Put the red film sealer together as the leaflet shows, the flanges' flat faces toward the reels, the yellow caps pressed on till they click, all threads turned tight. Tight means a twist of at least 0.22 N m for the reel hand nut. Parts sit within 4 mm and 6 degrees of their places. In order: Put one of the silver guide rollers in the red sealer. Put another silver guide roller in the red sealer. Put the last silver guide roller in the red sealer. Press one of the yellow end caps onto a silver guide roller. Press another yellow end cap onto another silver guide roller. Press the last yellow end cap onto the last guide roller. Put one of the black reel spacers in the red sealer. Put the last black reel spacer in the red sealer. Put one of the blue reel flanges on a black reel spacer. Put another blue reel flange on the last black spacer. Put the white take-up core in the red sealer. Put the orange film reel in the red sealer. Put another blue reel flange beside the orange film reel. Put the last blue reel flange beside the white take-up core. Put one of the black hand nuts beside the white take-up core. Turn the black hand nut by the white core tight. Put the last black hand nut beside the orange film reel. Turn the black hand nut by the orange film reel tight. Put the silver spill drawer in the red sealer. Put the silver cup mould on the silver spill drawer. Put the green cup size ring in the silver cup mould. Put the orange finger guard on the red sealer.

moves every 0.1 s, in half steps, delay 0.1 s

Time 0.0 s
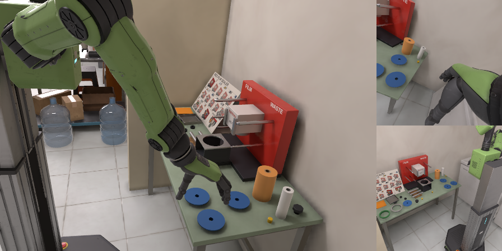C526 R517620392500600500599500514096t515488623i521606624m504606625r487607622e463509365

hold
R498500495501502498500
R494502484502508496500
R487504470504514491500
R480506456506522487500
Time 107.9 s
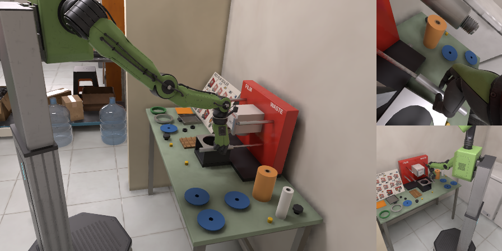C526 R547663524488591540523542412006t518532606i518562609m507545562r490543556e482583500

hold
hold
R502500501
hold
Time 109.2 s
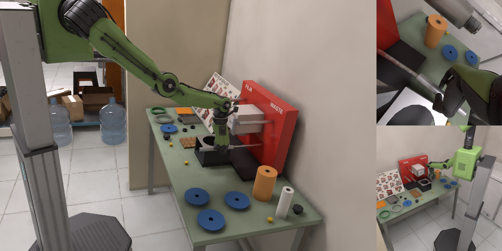C526 R547663525488590541523543412006t518532606i518562609m507545562r490543556e483582501

R502498495500494500500
R505496489498486499500
R507494485498482499500
R506494487498482499500
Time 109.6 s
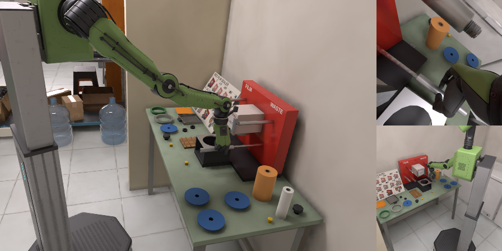C526 R548662523485591539530542414006t518532606i518562609m507545562r490543556e482583499

R507496490498482499500
R507496490498486499500
hold
R501498498500498500500
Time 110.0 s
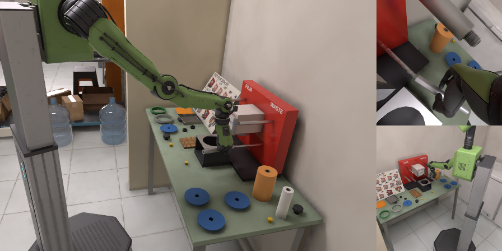C526 R549662521481591536539541417006t518532606i518562609m507545562r490543556e482583497

hold
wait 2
R503500499t502510496i502489494
R504500502500502500500
R505498504502504501500
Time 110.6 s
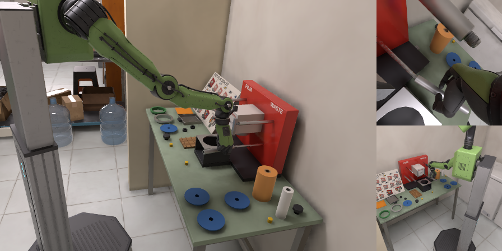C526 R550662521481591536539541418006t518532606i519562609m507545562r490543556e483582498

R503500503
hold
hold
hold
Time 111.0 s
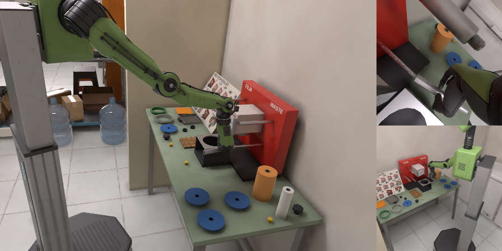C526 R550662521481591537537542417006t518532607i519561609m507545562r490543556e484581499

R498498504501508498500
R496500509501516498500
R497500512502518501500
R500500511502518501500
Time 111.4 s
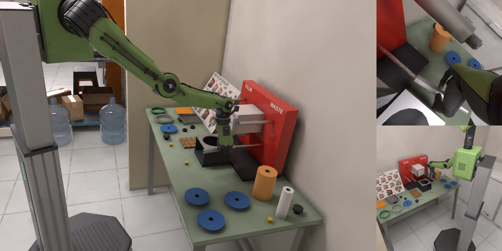C526 R550662523485591539531542415006t518532607i519561609m507545562r490543556e484581500

R504498511503516499500
R506500507503512497500
R508498506502508495500
R509500504503506493500
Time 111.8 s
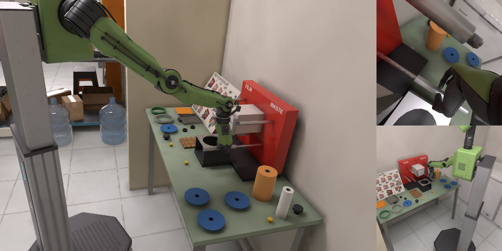C526 R551662525490590542523543413006t518532607i519561609m507545562r490543556e485579501

R511500505504504491500
R514500504505506489500
R514498504506506487500
R514498504506506487500
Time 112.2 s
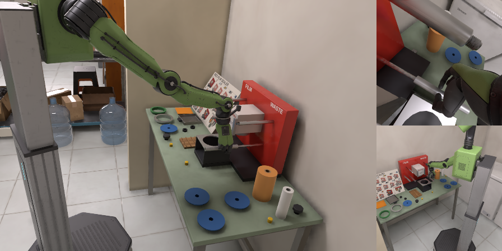C526 R554662526499589545522544413006t519532607i519561609m507545562r490543556e483581500

R512500503505506489500
R512498503505506489500
R506500501503504493500
hold
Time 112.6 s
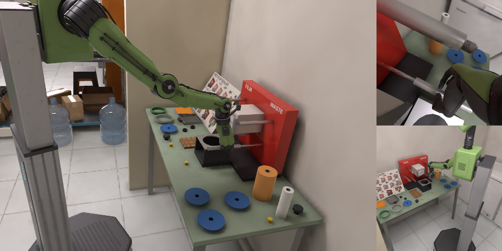C526 R557662526508587548522546414006t519532607i519561609m507545562r490543556e482584499

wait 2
Rt500506497i500495497
Rt500501500i500499500
Rt500498500i500502500
Rt500496501i500503500
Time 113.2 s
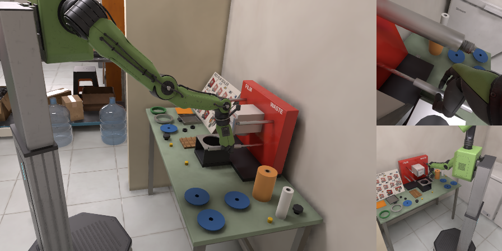C526 R557662526509587548522546414006t518532607i519561609m507545562r490543556e482584498

R499500502t500495500i500505500
Rt499495500i499506499m500499504r500499504
Rm500499506r500498506
Rt499498499i498502499m500500506r500498507
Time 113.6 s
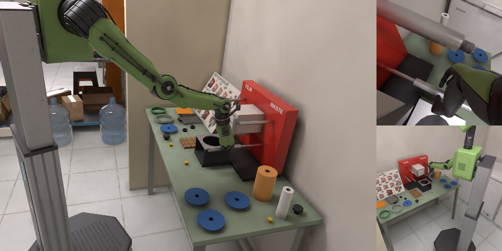C526 R557662527509587549522546414015t518526607i519567608m507545565r490542558e482584499

Rm500500506r500499505
Rm500499505r500500504
R492500499498498504500m500499504
R478502495494494508500
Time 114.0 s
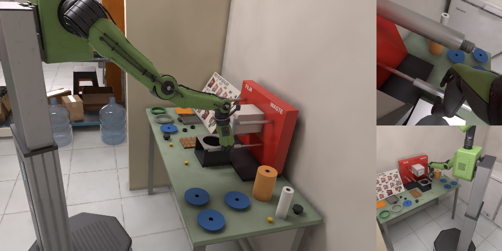C526 R557662526508587548522546414016t517525606i517568607m507544572r490540565e482584499

R465504491491488516500
R455502488487486525500
R450498489487488523500
R450498489491494511500
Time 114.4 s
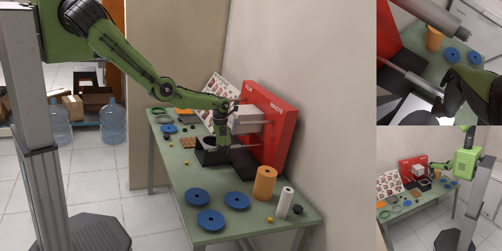C526 R548662524493591542524542412016t517525606i517568607m507544574r490541566e479586498

R446502484495498502500
R442500483496500498500
R443500485
R450500489498500499500
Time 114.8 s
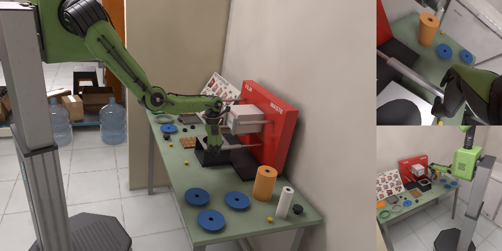C526 R536662520490592538524539411016t517525606i517568607m507544574r490541566e468597489

R466504493
R483510499
R493510501
hold
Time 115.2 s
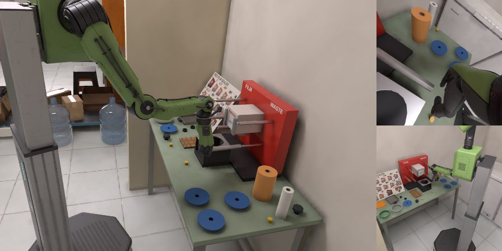C526 R530663519490592537525539411016t517525606i517568607m507544574r490541566e464600487

hold
Rt500504500i500496500
Rt500510500i501492500
Rt500503499i500498499
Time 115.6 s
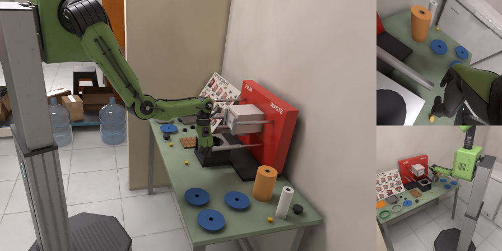C526 R530664519490592537524539411010t517529606i518564608m507544574r490541566e464600487

Rt500499500i500498500
Rt500499500i500496500
Rt500502501i500496501
Rt500504500i500496500
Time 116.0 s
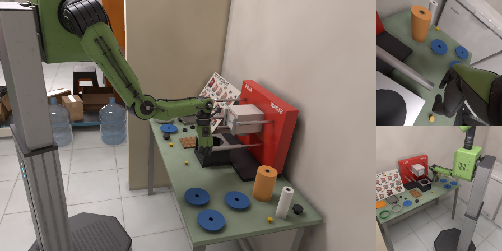C526 R530664519490592537524539411006t517531607i518560608m507544574r490541566e464600487

Rt500504500i500498500
Rt500504500
Rt500500499
Rt501502498i501495498m500500499r500500499
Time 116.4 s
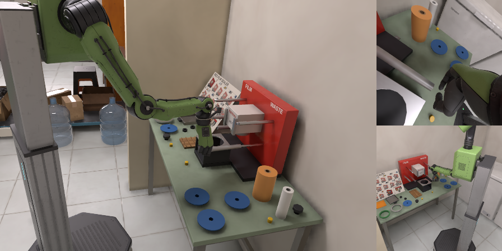C526 R530664519490592537524539411001t517535606i518559608m507544574r490541566e464600487

Rt500501500i500499500m500500501r500500501
Rt500502499i500498499m499500500r500499500
Rt500500501i500502501m499500501r500500501
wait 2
R519500506
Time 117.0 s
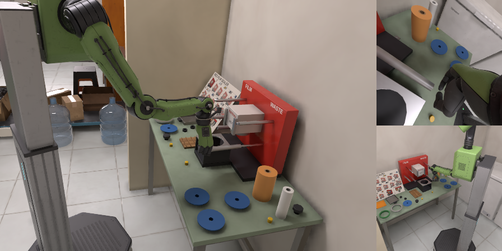C526 R530664519490592537524539411000t518536606i519558608m506543574r490540566e464600487

R539500511502500501500
R553500515
R554500516502500501500
R556498517504500500500
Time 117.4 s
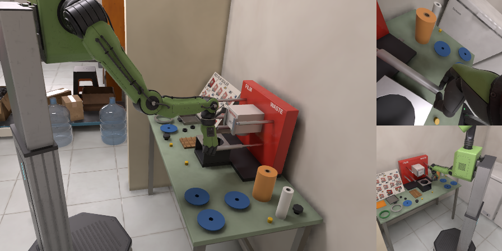C526 R538664522490592538524540411001t517535606i519558608m506543574r490541566e473593494

R553500513504500500500
R548498511507506490500
R543498511511510481500
R540500509515514472500
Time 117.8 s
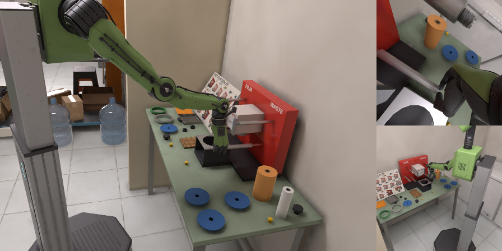C526 R549664525495590543524543413000t518535606i519558608m506543574r490541566e481585499

R539500511517518466500
R537504510521520468500
R535502509522520470500
R527500508519516478500
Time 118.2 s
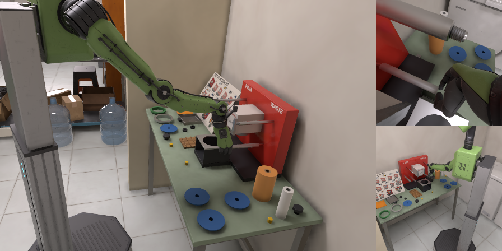C526 R559664528521582554523549416000t518535606i519558608m506543574r490541566e477589495

R519500506514512484500
R512500503509506491500
hold
hold
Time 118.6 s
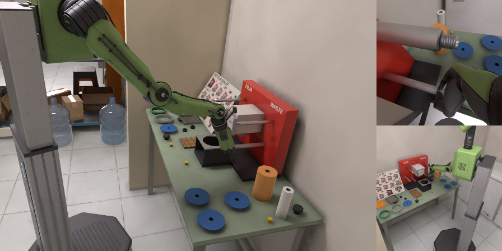C526 R563663529533574558522554419000t518535606i519558608m506543574r490541566e477589495

hold
R488500497
R475498491500502500500
R463494479497504501500
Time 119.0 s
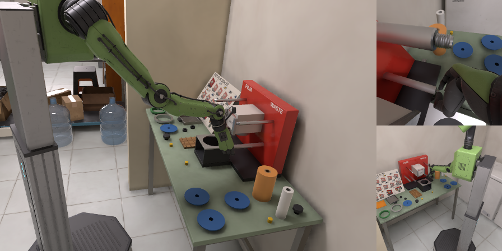C526 R561663528534574558522554418000t518535606i519558608m506543574r490541566e474593492

R459484464495504502500
R472464441488508503500
R490442421482510505500
R504426414478510505500
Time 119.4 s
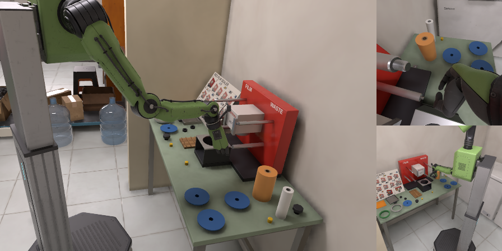C526 R555656515535580549516547413000t518535606i519558608m506543574r490541566e468598481

R512418411476510505500
R518412412474508504500
R519408414473506506500
R522404418475502506500
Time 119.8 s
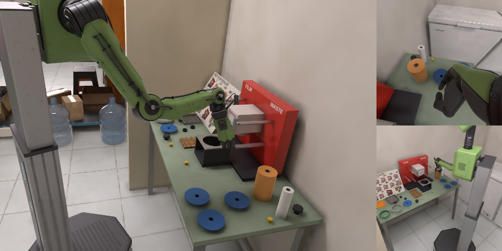C526 R557638496535588532509530405000t518535606i519558608m506543574r490541566e473594470

R525402421476500505500
R526400422476496505500
R527400425475492506500
R529400425477488507500
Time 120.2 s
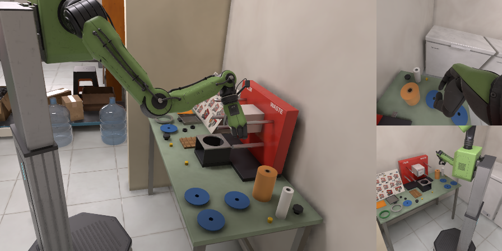C526 R563616478531594516511513402000t518535606i519558608m506543574r490541566e481585462

R529406430479486508500
R525420439481484507500
R521436453484484506500
R512464473
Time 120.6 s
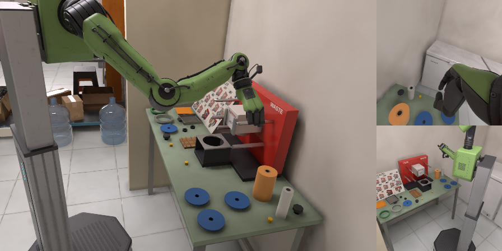C526 R568600466525597506521501402000t518535606i519558608m506543574r490541566e486577458

R502488490497498501500
hold
hold
hold
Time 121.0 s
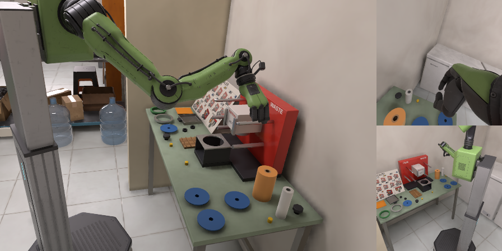C526 R568598464523597505523499403000t518535606i519558608m506543574r490541566e487574456

R500500500t500497505i499505506m500500504
Rt500488513i499519516m500502519
Rt501466517i501535516m499522541
Rt500463512i504538508m500555544
Rt498469503i505523501m501552527
